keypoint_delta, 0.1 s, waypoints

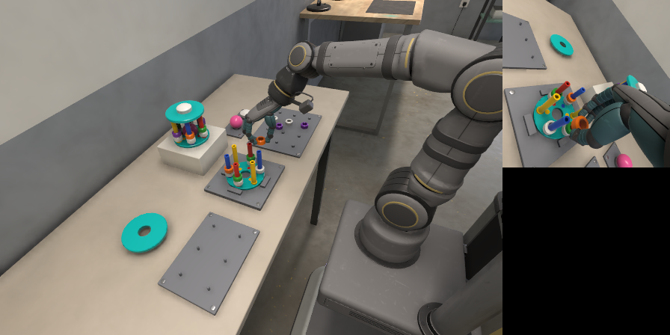R -5 419 547, 0 100 1, -100 0 -2, 19, tips 13 23 105, 18 54 105, 4 54 105. Base. Camera 545, -5 68 73, 100 7 0

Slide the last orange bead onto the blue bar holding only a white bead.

R494509486485500499515500497t500505499i500497500m500498500 B500500500
